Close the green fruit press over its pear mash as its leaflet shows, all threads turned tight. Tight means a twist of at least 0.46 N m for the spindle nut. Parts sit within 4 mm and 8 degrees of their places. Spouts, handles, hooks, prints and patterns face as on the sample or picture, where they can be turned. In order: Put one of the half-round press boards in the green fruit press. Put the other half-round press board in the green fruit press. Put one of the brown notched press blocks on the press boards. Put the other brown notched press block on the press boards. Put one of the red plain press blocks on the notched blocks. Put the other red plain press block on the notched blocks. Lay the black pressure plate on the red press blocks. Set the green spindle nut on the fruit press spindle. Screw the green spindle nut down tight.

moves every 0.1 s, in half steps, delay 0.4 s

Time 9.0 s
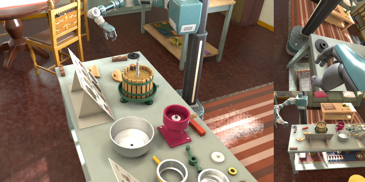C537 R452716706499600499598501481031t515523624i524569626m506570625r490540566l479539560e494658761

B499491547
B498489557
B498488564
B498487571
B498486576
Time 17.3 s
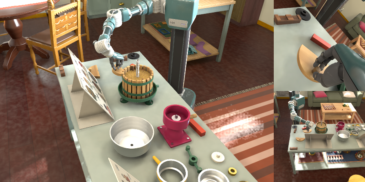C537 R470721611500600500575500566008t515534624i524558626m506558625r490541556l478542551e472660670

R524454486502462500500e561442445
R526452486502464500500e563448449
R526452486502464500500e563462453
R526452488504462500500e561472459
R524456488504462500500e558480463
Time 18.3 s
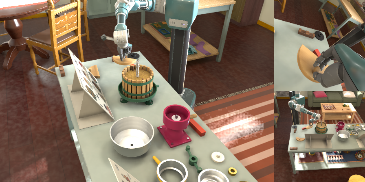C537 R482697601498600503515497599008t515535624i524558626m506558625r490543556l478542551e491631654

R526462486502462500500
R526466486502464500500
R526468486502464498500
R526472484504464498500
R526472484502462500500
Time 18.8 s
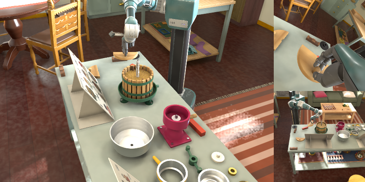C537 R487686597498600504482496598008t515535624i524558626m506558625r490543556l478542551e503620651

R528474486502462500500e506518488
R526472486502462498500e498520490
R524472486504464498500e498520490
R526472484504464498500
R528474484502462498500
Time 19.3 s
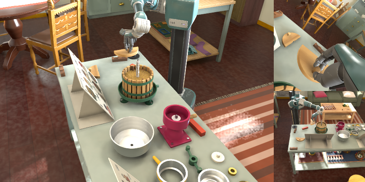C537 R492679593497600505455494589008t515535624i524558626m506558625r490543556l478542551e510615650

R528472484502462498500
R526472486502464498500
R526472484502464498500
R526474484502462498500
R526472484504462498500
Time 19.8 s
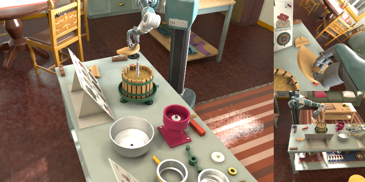C537 R499671588496600506426493566008t515535624i524558626m506558625r490543556l478542551e512612650

R526472486504464498500
R528474484502464498500
R528476484502462498500
R526484484504462498500
R526492486504464498500
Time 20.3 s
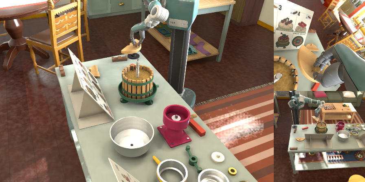C537 R504664583496600507408493538008t515535624i524558626m506558625r490543556l478542551e515608652

R526500484502464496500
R526504484502462496500
R526510484502462496500
R526516484504462498500
R526520484504464498500e470530492
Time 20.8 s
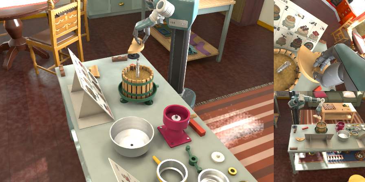C537 R510659579495599509400494507008t515535624i524558626m506558625r490543556l478542551e517604654

R526522484504464496500e466536490
R526532486504464496500
R526546486502464496500
R524564488502468498500e456556481
R518582490502476498500e456568477
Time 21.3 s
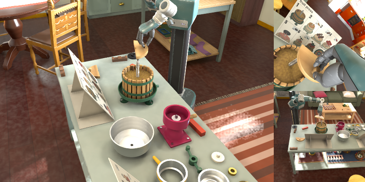C537 R515661574494599509404497474008t515535624i524558626m506558625r490543556l478542551e515605655

R512582494502486498500
R508560498
R506530502
hold
R504502502
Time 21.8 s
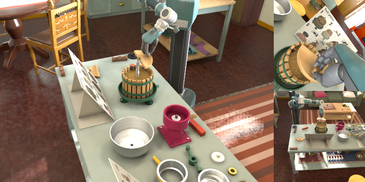C537 R520675570494599510415500448008t515535624i524558626m506558625r490543556l478542551e508612652

hold
R504500502
hold
R502504502498498502500
R500508502496498504500
R500510502494498506500
R500510502494500506500
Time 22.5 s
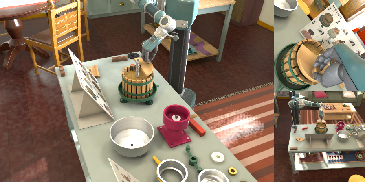C537 R521683570494599510416501446008t515535624i524558626m506558625r490543556l478542551e507616650

R502510500494500506500e482526496
R502512500496498506500e478530496
R502512500e478532494
R502512502498500502500e478532496
R504512502
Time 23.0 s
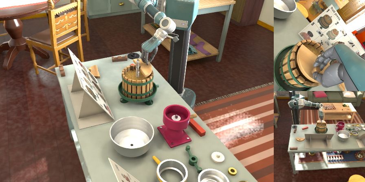C537 R520685570490599506416495445008t515535624i524558626m506558625r490543556l478542551e507616651

R504512502
R504510500500504500500
R506508498500506500500
R506508496500508500500
R506508496500508500500
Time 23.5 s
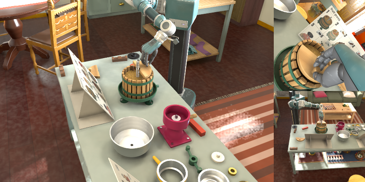C537 R519688569488599504417492445008t515535624i524558626m506558625r490543556l478542551e505620650

R506508498500508500500
R506506498500508500500
R506508500498506500500
R506510502
R504512502496500500500
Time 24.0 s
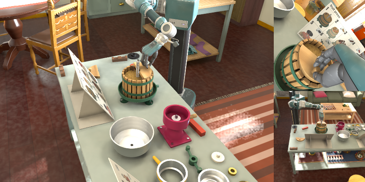C537 R520690568488599505414493450008t515535624i524558626m506558625r490543556l478542551e507622648

R504512504494498498500t504518493
R502510506492498498500
R502510506490496496500
R502508508490496496500
R502508510490496496500
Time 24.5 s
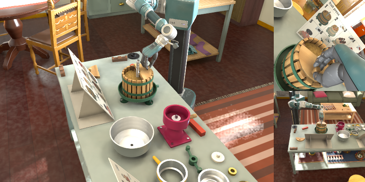C537 R520693568489599504412492453008t515535624i524558626m506558625r490543556l478542551e508623647

R502508506492498496500
R502510504496498498500
R504512502
R504512502
R504510502
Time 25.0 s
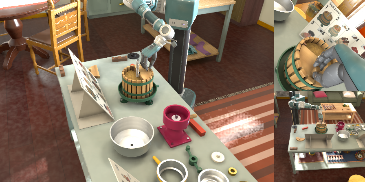C537 R519695569492600495414491451008t516535624i524558626m506558625r490543556l478542551e503623649

R504510502e480530500
R504510502e480530500
R502500502e488512502
hold
hold
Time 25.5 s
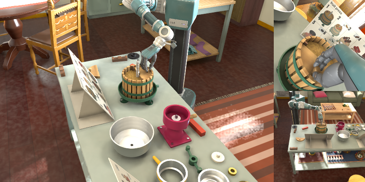C537 R519697569492600494414490450008t516535624i524558626m506558625r490543556l478542551e502624650

hold
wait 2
Rt501510497i499493498m500495498
Rt500501500i500499500m500499500
Rt500499500i500501500m500501500
Rt500499500i499502500m500502500
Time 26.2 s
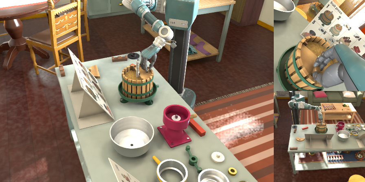C537 R519697569492600494414491450009t516534624i524559626m506558625r490543556l478542551e501624650

Rt500498500
Rt500497500i500502500m500502500
Rt500495500i500504499m500504499
Rt500494500
Ri500502500m500502500
Rt500494500
R506496502t501494501
R506486502t501493501
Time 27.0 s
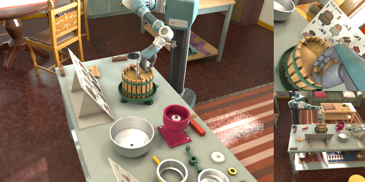C537 R519697569492600494414491450014t516533623i524563626m506562625r490543556l478542551e501624650

R506472502t501494502
R504454502t500498501i500501500m500501500r500499502l500499501
R496438506t499498501i500506500m500506500r500499504l500498504
R484422512500502500500t499499500l501497504
R468418522500504500500i500503499r500499506l501499505
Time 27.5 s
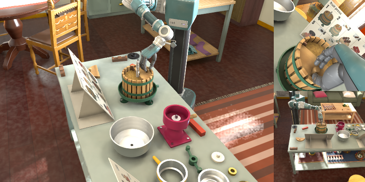C537 R519696569492600494414491450021t516528623i524565626m506564625r490543556l478542551e501623650

R450426533500506498500r499500504
R433456545502506498500r499500503l500500503
R423500551502508498500r500500502
R419536555502508498500r500500502l500500502
R419550555502508498500
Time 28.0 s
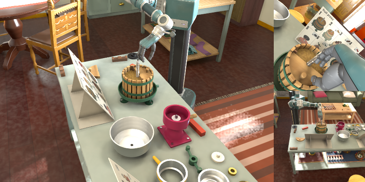C537 R516680572492600494413491451030t516524624i524570626m506569625r491541561l479539555e499616656

R419552555502506498500r500499501e431536553
R421552555502506498500r500499501
R421550555500508498500
R421552555500508498500
R421552553502508498500
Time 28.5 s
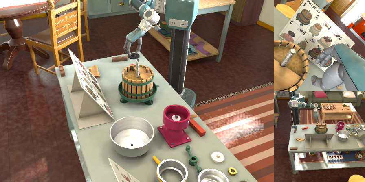C537 R496680584494600496410493457030t516524624i524569625m506570625r490541565l478539559e484615669

R421552553502508498500e447564555
R421552553502508498500e449568559
R419552555502506498500
R419552555502506498500e463562558
R421552555502508498500e469562554
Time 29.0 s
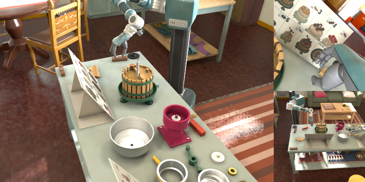C537 R475693598496600496408495462030t516524624i524569625m506570625r490540566l478539559e471622684

R421552553502508498500
R421550553502508498500
R421550553502508498500e483554546
R419550555500508498500
R423552553500506498500
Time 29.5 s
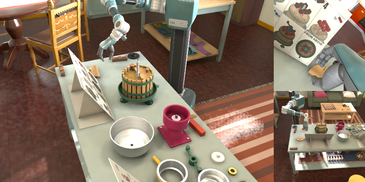C537 R453706612498600498405497468030t516524624i524569625m506570625r490540566l478539559e461636700

R431550547502506500500
R450546535502504500500
R476538522
R496526510
R504512504
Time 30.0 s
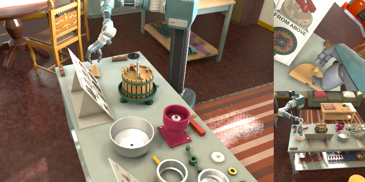C537 R432719625500600499403500474030t516524624i524569625m506570625r490540566l478539559e457646714

hold
hold
R502506498
R498514494
R498526496
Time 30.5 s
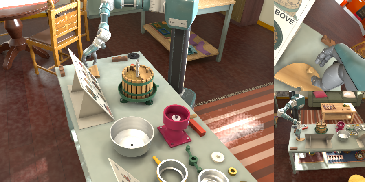C537 R425727630500600500403500476030t515524624i524569625m506570625r490540566l478539559e457649717

R502532498t500502500i500499500m500497500
R504532502i499500500m500499500
R504524502t500508499i499497500m500496499r500500499l501500499
R504514504t499502500i500497500m500498500r500500501l501500500
Rt500505499m500496499r500500499
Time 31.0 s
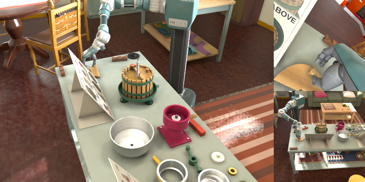C537 R424731629500600500403500476030t515524624i524569625m506570625r490540566l478539559e457649715

Rt500498501i501500501m500500501r500500501
Rt500502500i500499500m500499500r500500499
Rt501508498i499496499m500496499r500500498l500500498
Rt500503500i500495500m500495500r500500501l500499500
Rt499497501r500500501
Ri500497501m500497501l500500501
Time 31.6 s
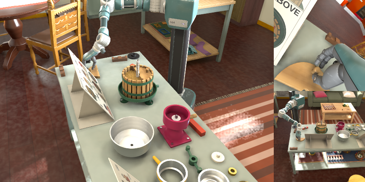C537 R424735629500600500403500476021t515530624i524566625m506565625r490540566l479539559e457651713

Ri500495500m500495500
Ri500494500m500495500
Rt500499500i500493500m500495500
Ri500494500m500495500
Rt500502500i500498499m500497500
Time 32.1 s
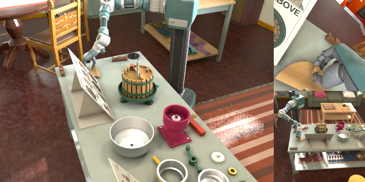C537 R424735629500600500403500476016t515530624i524562626m506560625r490540566l479539559e457651713

Rt501512497i499496498m500498498r500500499l500500499
Rt502520494i498494497m500495496r500500497l500500497
Rt503523493i498490496m499492495l501500497
Rt502520494r500500497
Ri497489496m499491496r500500497l501501498
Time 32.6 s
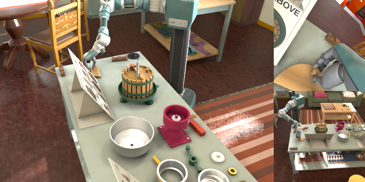C537 R424735629500600500403500476012t515527625i524554626m506553626r490540566l479539559e457651713

Rl501501498
Rr500500497l500500498
Rm500492496l500500498
R506492504t503520493i498488495r500501497l500500498
R506480504t502514496i499491497m500495498l500501498
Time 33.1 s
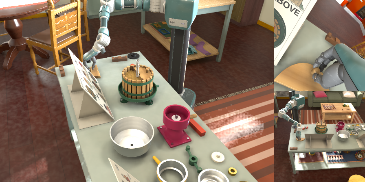C537 R424735629500600500403500476008t514531624i524555626m506553625r490540562l479539556e457651713

R510458496r500501498
R516436486502498500500m500495497r500501498l500501499
R532420470t502515495i497491496m500494496l500501499e504478464
R547414455504498500500t503517494i497490496m499493496r499501499e509468444
R559414441504498502500t503520494i497489496r499502499
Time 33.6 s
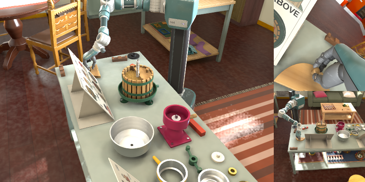C537 R424733629500600500403500476008t514531624i524555626m506553625r490541558l479540552e457650714

R565418433t503521493m499492496
R567424433502498502500i497488495
R567426433504498502500
R569426433504498502500
R569426431
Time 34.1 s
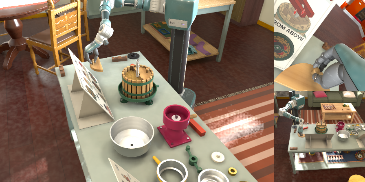C537 R430716622499600501403500475008t515531624i524555626m506553624r490542556l478542551e458643709

R567426431502498502500
R567426433504498502500
R569430431504498504500
R573440427
R577458423502498502500m500493497
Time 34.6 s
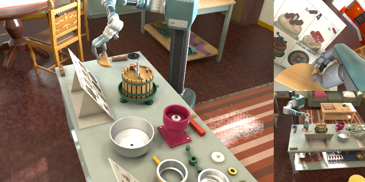C537 R447695602497600504404499473008t515531624i524555626m505553624r490543556l478542551e464634691

R581480419504496502500
R583498415
R585506413502498504500
R583508417502498504500
R579508425502496502500
